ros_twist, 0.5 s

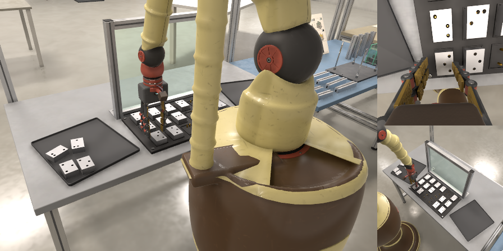R 443 187 69, -1 -1 -100, 23 -97 0, 52. Base. Camera -433 364 648, 80 -28 -54, -31 -95 4

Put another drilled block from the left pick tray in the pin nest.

twist: {linear: {x: 0.008, y: 0.248, z: 0.018}, angular: {x: 0.00, y: -0.02, z: -0.83}}
gripper: {position: 0.052}
cmd_vel: {linear: {x: 0.000, y: 0.000}, angular: {z: 0.000}}
